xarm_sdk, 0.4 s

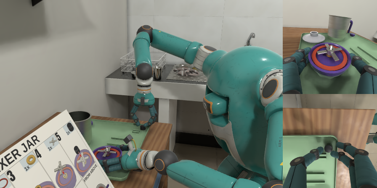R 387 -178 33, 0 1 -100, -91 41 0, 24, tips 0 -25 145, 12 24 147, -12 8 142. L 574 57 38, 61 -75 -26, -76 -65 7, 96, tips 0 58 146, 12 -56 147, -12 -54 147. Base. Camera 669 868 533, -24 -92 -32, -97 25 0
right.set_servo_cartesian([387.5, -177.6, 33.0, -179.9, 0.4, -114.5])
right.set_gripper_position(164)
right.move_thumb(0.0, -25.3, 145.5)
right.move_index(11.5, 23.9, 146.7)
right.move_middle(-11.5, 8.5, 142.2)
left.set_servo_cartesian([574.4, 57.3, 37.5, 164.6, -74.6, -34.8])
left.set_gripper_position(644)
left.move_thumb(0.0, 57.7, 145.8)
left.move_index(11.5, -55.8, 146.9)
left.move_middle(-11.5, -54.0, 146.7)
base.move(0.0, 0.0, 0.0)

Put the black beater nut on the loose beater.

right.set_servo_cartesian([398.5, -183.6, 26.7, -179.9, 0.4, -115.5])
right.set_gripper_position(211)
right.move_thumb(0.0, -24.7, 145.2)
right.move_index(11.5, 23.9, 146.4)
right.move_middle(-11.5, 23.5, 146.2)
left.set_servo_cartesian([573.3, 57.3, 35.9, 164.6, -74.4, -34.9])
left.set_gripper_position(543)
left.move_thumb(0.0, 31.9, 146.0)
left.move_index(11.5, -32.1, 147.0)
left.move_middle(-11.5, -34.4, 146.3)
base.move(-0.1, 0.0, 0.0)
